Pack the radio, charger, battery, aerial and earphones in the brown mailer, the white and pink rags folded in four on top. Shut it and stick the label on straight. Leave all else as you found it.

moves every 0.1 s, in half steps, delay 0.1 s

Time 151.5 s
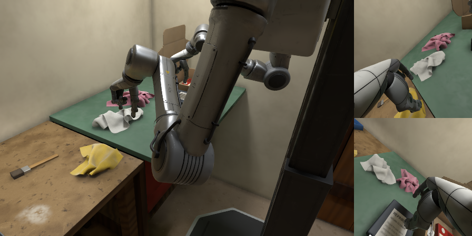C530 R503594512500600500408500539036t513516634i517588635m506547580r489543571e603577485 L459597441500600499573500432034t513483634i516412635m507453580r489457571e505571345

R455504478501492501500t501508500i499489500 L478512523501508501500t501492500i500511500
R456504479500490500500t501507500i500495500 L479514521501508501500t501494500i500505500
R456504479499490501500t500501500i500495500e466494531 L479514521501506501500t500500501i500505500
R455504481500492503500t500501500e469492543 L479512521501506501500t500499500
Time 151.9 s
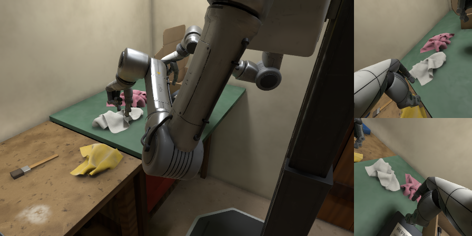C530 R492596507500600500406500533021t514525634i516578635m506547580r489543571e595576489 L454601446500600500569500428020t514474634i517423636m507453580r489457571e500570348

R455506481500492500500e465494530 L479512521500508500500t500499499i500505499m500500499r500500499
R456508482500490500500t500499500i500499500 L479514521501508499500t500499500i499501500m499500500r500499500
R455510486500488503500t500502500 L478514520503506500500t500499500m500499500
R455516489500490503500t500505499i500495499 L479512521501506501500i500499500m500500501r500500501
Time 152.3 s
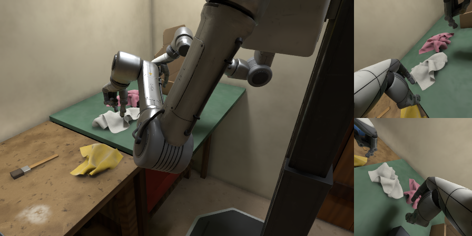C530 R482598504500600500403500526021t514525634i517576636m506547580r489543571e588575493 L449604451500600500565500424018t515474634i516426635m506453580r489456571e496569352

R456520493500490500500t500500501i499500500 L480512523500508500500
R458522500500490500500t500501500i500499500 L479514521500508500500
R458522503499490501500 L480518520501508501500
R459524502499490501500 L482520519501506501500
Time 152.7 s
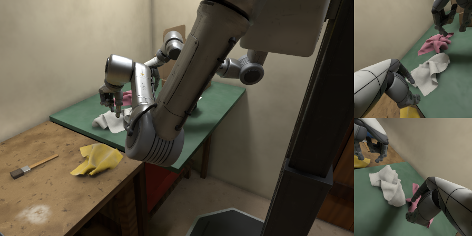C530 R473602503501600500402501519018t515526634i516575635m506547580r489543571e581574495 L445607456500600500561499421018t515474634i517425635m507453581r489457572e492567355

R460526500500488503500 L486524514500504500500
R463530500500488503500i499500500 L490528510
R470534502501490501500 L496532507501502501500
R479540502 L499534504
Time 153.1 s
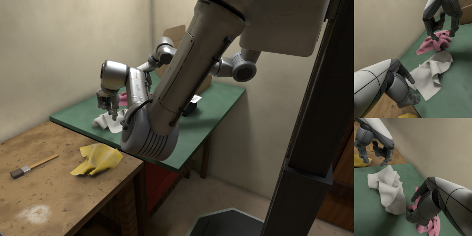C530 R462609504500600500400500510017t515527634i517575635m506547580r489543571e573572498 L441614459500600499558499419018t515474634i517425635m507453581r489457572e490567359

R489544500 L500532500
R496542499499500501500e496496507 L501528499
R500536500e499496513 L503524497
R503526500e500496511 L501518499
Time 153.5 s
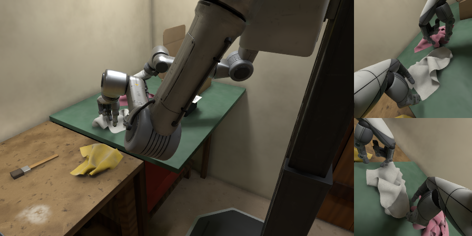C530 R460618504501600500400501508017t515527634i516575635m506547580r489543571e572571498 L440620460500600500558500418018t515474634i517425635m507453581r489457572e492568359

R503516500e501496510 L503510500
R503506500e499498507 L503504500
hold
hold
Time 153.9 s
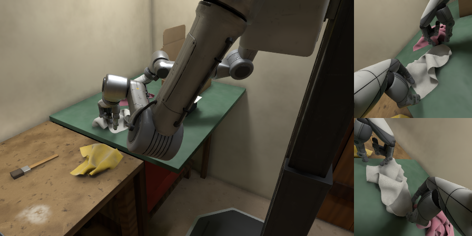C530 R460622504500600500400500508017t515527634i516575635m506547580r489543571e572571500 L440624460500600500558500418018t515474634i517425635m507453581r489457572e493568360

hold
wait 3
R501502499 L501500499
R501506499 L501504499
R501510499 L501508499
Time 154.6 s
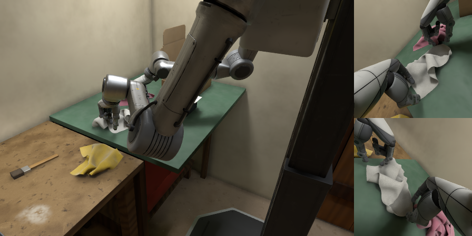C530 R460623504500600500400500508017t515527634i516575635m506547580r489543571e572571500 L440624460500600500558500418018t515474634i517425635m507453581r489457572e493568360

R503512500 L501510499
R503514500501498501500 L503510500501500499500
R501514499 L503510500
R503510500 L501508499
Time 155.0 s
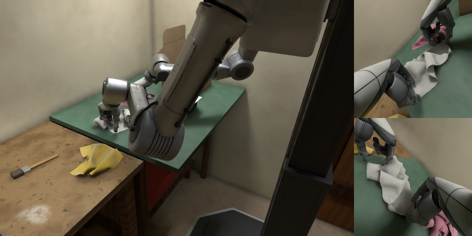C530 R460626504500600500400500507017t515527634i516575635m506547580r489543571e572571499 L440627460500600500558500418018t515474634i517425635m507453581r489457572e493569360

R503506500 L501506499
hold
R501500499
hold
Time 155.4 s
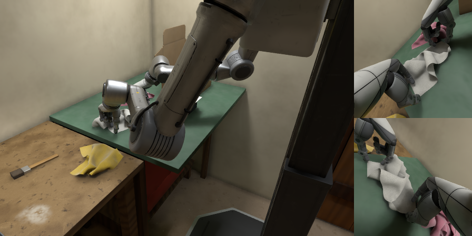C530 R460628504500600500400500507017t515527634i516575635m506547580r489543571e572571499 L440628460500600500558500418018t515474634i517425635m507453581r489457572e494569360

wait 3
L500498500
L499498499
hold
L501498499
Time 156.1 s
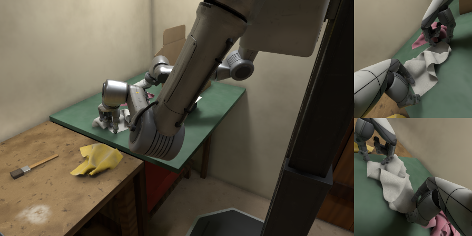C530 R460627504500600500400500507017t515527634i516575635m506547580r489543571e572571499 L440628460500600500558500418018t515474634i517425635m507453581r489457572e493569360

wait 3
R501502499 L503500500
R501504499
R501504499 L501500499
R503504500 L501502499
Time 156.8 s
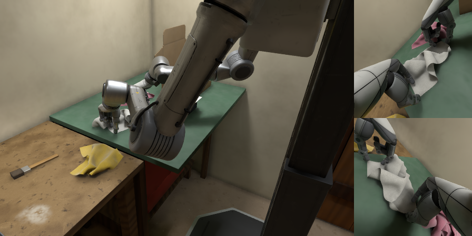C530 R460628504500600500400500507017t515527634i516574635m506547580r489543571e572571499 L440628460500600501558500418018t515474634i517425635m507453581r489457572e493569360

R503504500
L501500499
R501504499 L501500499
hold
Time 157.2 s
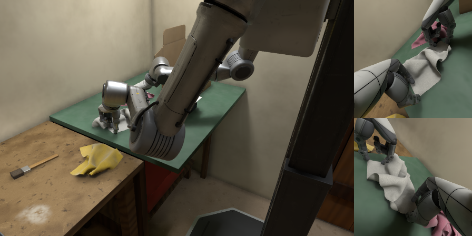C530 R460629504499600500400499507017t515527634i516574635m506547580r489543571e572571499 L440629459500600501558500418018t515474634i517425635m507453581r489457572e494569360

hold
Rt500501500i500499500 Lt500498500
Rt500504500i500496500 Lt501495500i500503500
L500500500
R503504500t500504500i500496500 Lt501496500i500503500
Rt500504500i500495500 L503498500t501496500i500504500
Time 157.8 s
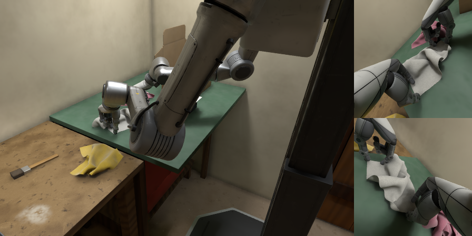C530 R459629504499600500400499507014t515530634i516573635m506547580r489543571e572571499 L440629459500600500558500418013t515470634i517427635m507453581r489457572e494569361

hold
Rt501503500i501494500 L503500500t501496500i500504500
Rt501503500i501494500 Lt501497500i500504500
Rt501503500i501494500 L501500499t501497500i500504500
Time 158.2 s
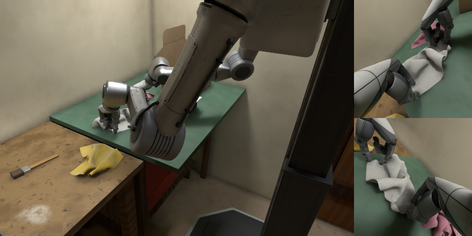C530 R459629504499600500400499507008t516534634i516569636m506547580r489543571e572571499 L440629460500600501558500418007t516465634i517431635m507453581r489457572e494569361

R504504499t501503500i501493499 Lt501497500i500504500
Rt501503500i501493499 Lt500497500i500504500
Rt501503501i501494500 Lt500497500i500504500
Rt500503500i500496500 Lt500497500i500505500
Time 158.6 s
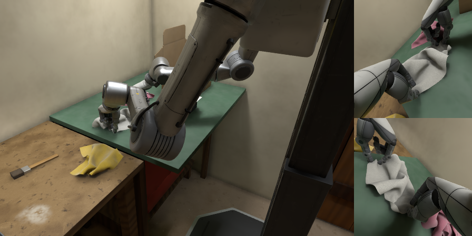C530 R459629504499600500400499507002t516537634i517563635m506547580r489543571e572571499 L440629460500600501558500418002t516462634i517435635m507453581r489457572e494569361

Rt500504500i500495500 Lt501497500i501505500
Rt501506499i501494499 Lt501496500i501505500
Rt501505500i501494499 Li501505500
Rt501505500i501494499 Lt501496501i501505500
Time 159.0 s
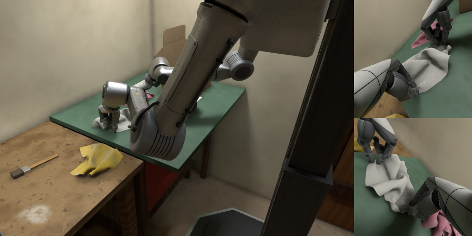C530 R459629504499600500400499507000t517541634i517559636m506547580r489543571e572571499 L440629459500600501558500418000t517458634i518440636m507453581r489457572e494569361

Rt501505500i500498500 Lt501496500i501506499
Rt500503499i500497499 Lt501494499i501507498
Rt501514495i502485495m500500499r500500499 L500500500i500505499
Rt503524490i505475489m500500496r500500497 Lt502485495i502515495m500500498r500500498
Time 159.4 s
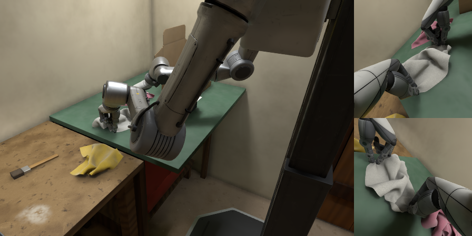C530 R460629504499600500400499507000t517542635i517559636m506547580r489543571e572571499 L440629459500600501558500418000t517458636i518442636m507453581r489457572e494569361

Rt504533486i506468485 Lt503474490i504525490m500500496r500500497
Rt504532486m500500497r500500497 Lt504467485i506531485r500500497
R503504500t504532486m500500497r500500497 L501500499t504467485m500500496r500500497
Rt504532486m500500497r500500497 Lt504467485m500500497r500500497
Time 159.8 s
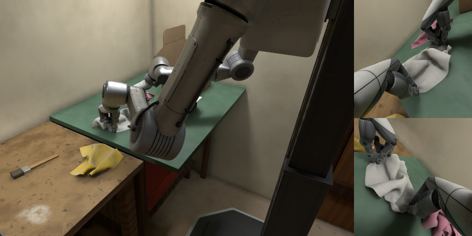C530 R460629504499600500400499507000t517542635i518557636m506547576r489543568e572571499 L440629460500600501558500418000t517458635i518443636m507453577r489457569e494569361

Rt504532486m501500497r500501497 L501500499t504467485m500500497r500500497
Rt504532486m501500497r500501497 Lt504467485m500500497r500500497
Rt504532486m500500497r500501497 Lt504467485m500500497r500500497
Rt504532486m500500497r500501497 Lt504467485m500500497r500499497
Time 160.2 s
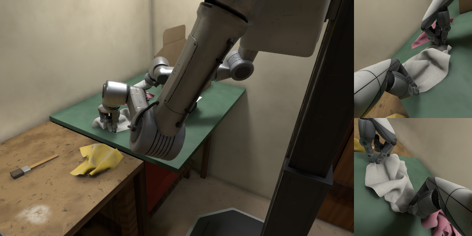C530 R460629504500600500400499507000t517542635i518557636m507547572r489544564e572571499 L440629459500600501558500418000t517458635i518443636m507453573r489457565e494569361

R503502500t504532486m500500497 Lt504467485m500500497r500499497
R506498500t504532486m500501497r500501498 L501492499t504467485m500500497
R506490500501500501500t504532486r500501499 L501484499500500503500t504467485m500499498r500499498
R506476500501500504500t504532486m500501499 L503476497503500506500t504467485m500499498
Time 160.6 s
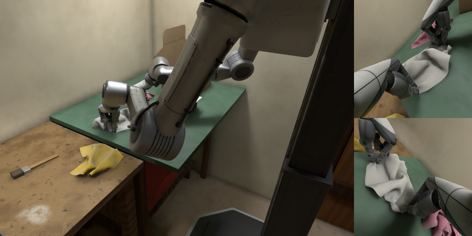C530 R460629504500600500400500507000t517542635i518557636m507548569r489545561e572571499 L440628459500600500558500418000t517458635i518443636m507453570r489456562e493569360

R508464500503502506500t504532486 L503466494503500506500t504467485r500499499
R511458500504502507500t504532486 L501458493503500506500t504467485m500499499r500498499
R510456499504500507500t504532486 L503454494504500507500t504467485
R508454500504500507500t504532486 L503454494503500508500t504467485
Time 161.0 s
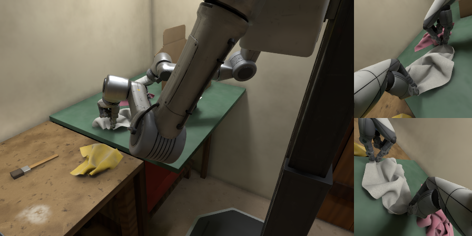C530 R461621504495600503400495508000t517542635i518556636m507548568r489546561e577572499 L440620458496600503558505419000t517458635i518443636m507452568r489454560e494569356

R508454500504500507500t504532486 L500454494503500508500t504467485
R510454499504500507500t504532486 L500454494504500507500t504467485
R511454500504500507500t504532486 L503456494504500507500t504467485
R508458500504500507500t504532486 L503460494504500507500t504467485
